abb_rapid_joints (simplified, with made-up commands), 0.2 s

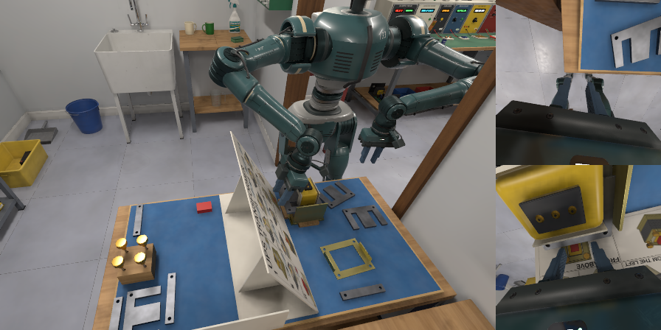R joints 96 57 -122 106 -106 76 -35, 423 -347 88, 0 -29 -96, 100 -2 1, 47. L joints 87 18 -107 114 -100 75 86, 329 18 104, 0 0 -100, -21 -98 0, 30. Torso joints 491. Base. Camera 928 -586 693, -72 19 -66, 22 98 4
T_ROB_R: MoveAbsJ [95.9,56.6,-122.0,106.1,-105.5,76.2,-35.3], v10, fine, tool0;
T_ROB_R: g_MoveTo 46.6;
T_ROB_L: MoveAbsJ [86.6,18.3,-106.8,114.3,-100.4,74.9,85.6], v10, fine, tool0;
T_ROB_L: g_MoveTo 29.6;
Set_torso [490.5];
Set_base [0.0,0.0,0.0];

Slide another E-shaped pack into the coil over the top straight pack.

T_ROB_R: MoveAbsJ [95.0,57.3,-121.2,105.5,-104.3,74.0,-36.8], v40, fine, tool0;
Set_base [0.0,-0.1,0.0];
